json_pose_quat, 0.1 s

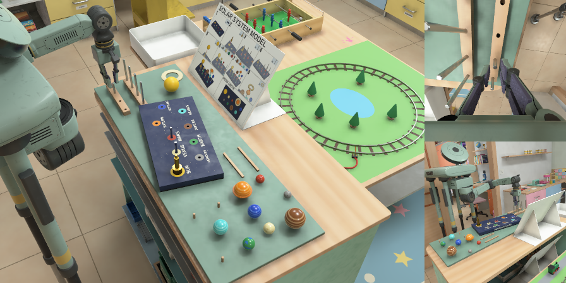R 576 327 87, 0 0 -100, -100 9 0, 21. Base. Camera -17 -914 1029, 48 55 -69, 75 -66 0
{"arm": {"position": [0.576, 0.327, 0.087], "rotation": [0.001, 0.674, -0.739, 0.001], "gripper": 0.021}, "base": [0.000, 0.000, 0.000]}

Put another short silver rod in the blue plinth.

{"arm": {"position": [0.576, 0.327, 0.073], "rotation": [0.000, 0.674, -0.739, 0.001]}}
